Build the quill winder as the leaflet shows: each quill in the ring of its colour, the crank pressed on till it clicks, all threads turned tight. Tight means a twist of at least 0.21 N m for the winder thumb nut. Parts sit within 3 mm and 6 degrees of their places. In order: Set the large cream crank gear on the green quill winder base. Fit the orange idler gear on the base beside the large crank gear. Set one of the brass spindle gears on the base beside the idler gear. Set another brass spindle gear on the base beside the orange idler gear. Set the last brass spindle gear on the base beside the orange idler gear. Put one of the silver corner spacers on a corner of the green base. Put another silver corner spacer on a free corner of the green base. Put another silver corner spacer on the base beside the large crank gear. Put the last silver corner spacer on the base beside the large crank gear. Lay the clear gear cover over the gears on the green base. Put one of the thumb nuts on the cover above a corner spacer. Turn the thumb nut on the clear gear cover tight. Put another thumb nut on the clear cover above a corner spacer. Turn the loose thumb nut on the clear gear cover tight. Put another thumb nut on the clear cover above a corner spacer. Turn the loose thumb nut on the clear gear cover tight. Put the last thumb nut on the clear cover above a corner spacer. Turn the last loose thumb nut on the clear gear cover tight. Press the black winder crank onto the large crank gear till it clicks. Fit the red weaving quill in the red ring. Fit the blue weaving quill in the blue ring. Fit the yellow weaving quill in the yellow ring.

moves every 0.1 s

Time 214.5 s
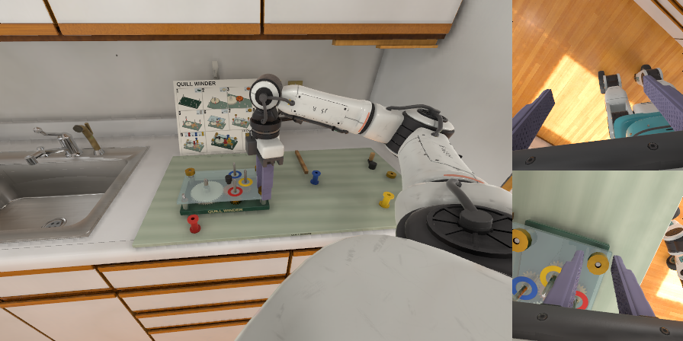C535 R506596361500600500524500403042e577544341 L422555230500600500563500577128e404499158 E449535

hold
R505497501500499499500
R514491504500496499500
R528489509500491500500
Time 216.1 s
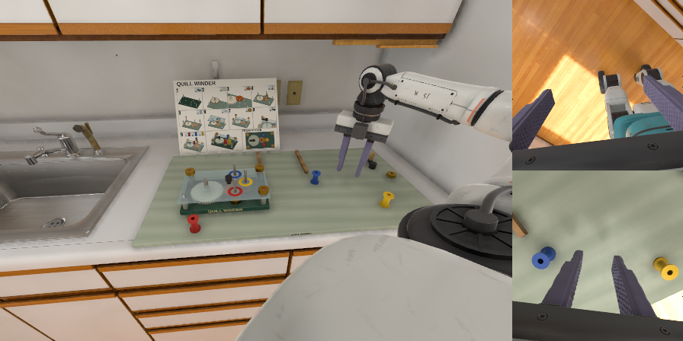C535 R572594382501600502582501443042e607532314 L422555230500600500563500577128e404499158 E449535

R551505517500482499500
R550506517500482499500
R551506517500482499500e497505505
R550507517500482500500e494509511
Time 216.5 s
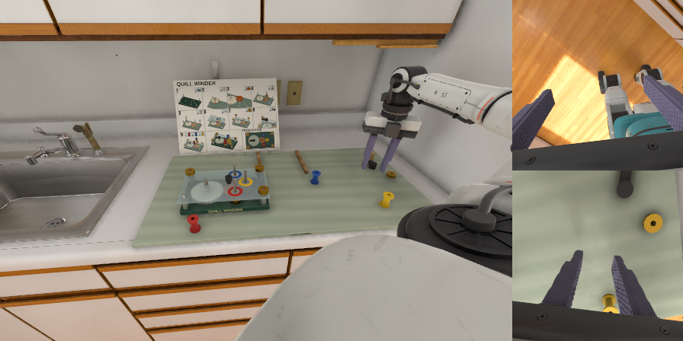C535 R598596390500600501596500470042e607532314 L422555231500600500563500577128e404499158 E449535

R550508518500482500500
R544509516500484499500
R533511512499488499500
R520509507500492499500
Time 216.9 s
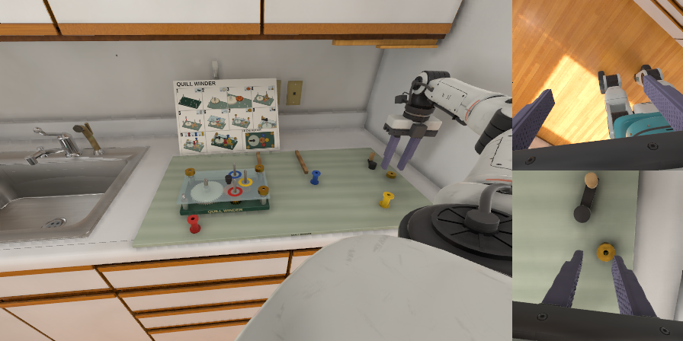C535 R617601396499600500600501493042e600536323 L422555230500600500563500577128e404499158 E449535

R508504504
hold
R499500501500500499500
hold
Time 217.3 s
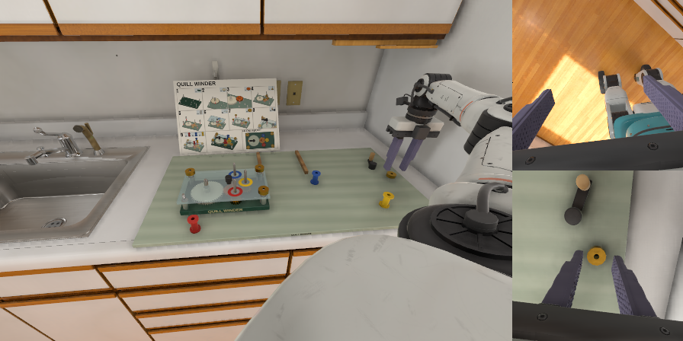C535 R619602397499600500600501496042e599536324 L422555230500600500563500577128e404499158 E449535

R499505500
R498514500
R498518500
R499516500
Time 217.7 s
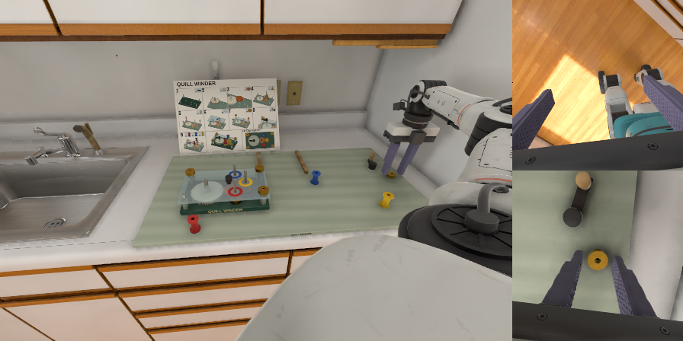C535 R619607397500600500600500496042e600537324 L422555230500600500563500577128e404499158 E449535

R500509500
R500503500
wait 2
R500500500500500500460
R500500500500500500460
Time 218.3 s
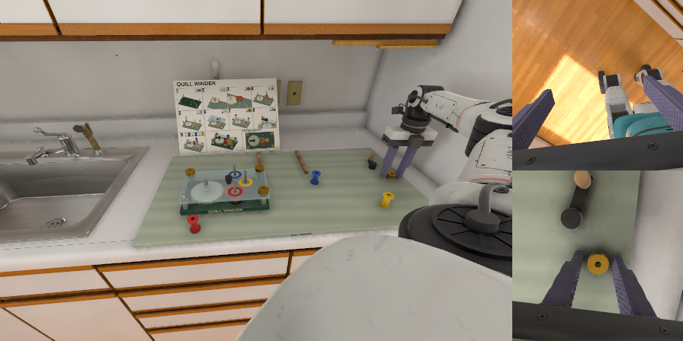C535 R619609397500600500600500496042e600537324 L422555230500600500563500577128e404499158 E449535

R500500500500500500460
R500500500500500500467
hold
hold
R496495499500498500500
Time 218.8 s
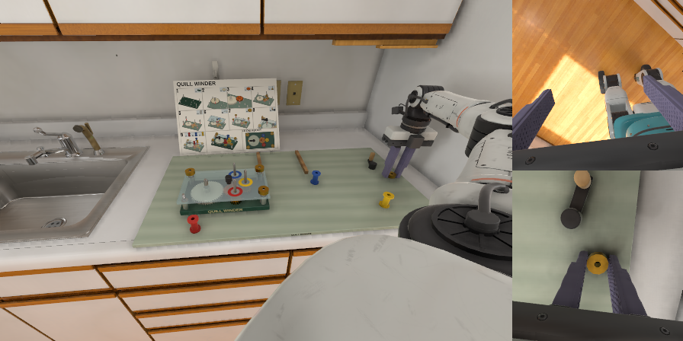C535 R619609397500600500600500496029e600537324 L422555230500600500563500577128e404499158 E449535

R489486497501496500500
R480478495503492500500
R467474492505487501500
R460473490506484501500e517493475
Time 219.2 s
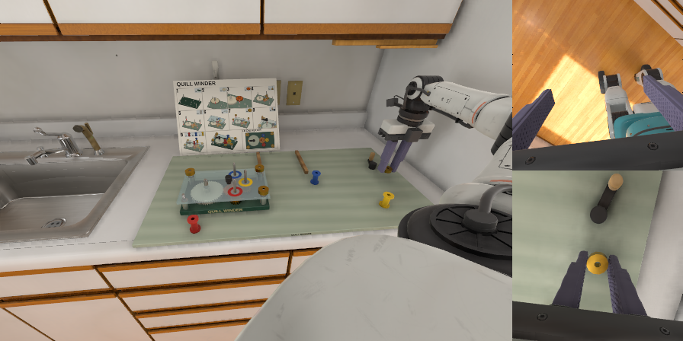C535 R612602395500600504600499506029e605533316 L422555230500600500563500577128e404499158 E449535

R457475490506483502500e513496480
R455478490505483503500e509498485
R454480490504483503500e506500489
R453482489504483503500e504501493
